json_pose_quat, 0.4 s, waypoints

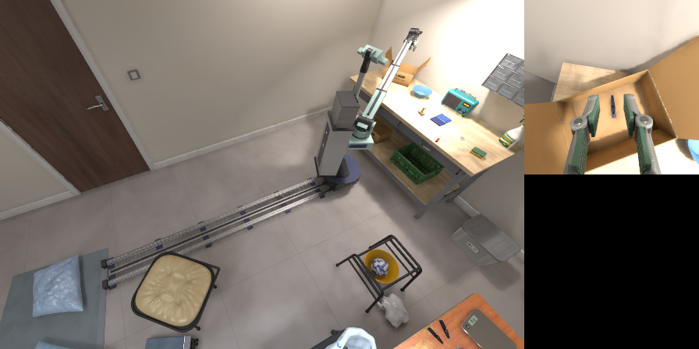R 613 733 1192, 47 36 -81, 60 -80 0, 31. Base. Camera -881 -1711 2321, 0 61 -79, 100 0 0
{"arm": {"position": [0.613, 0.733, 1.192], "rotation": [0.099, -0.901, -0.302, -0.296], "gripper": 0.031}, "base": [0.000, 0.000, 0.000]}

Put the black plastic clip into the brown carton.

{"done": true}
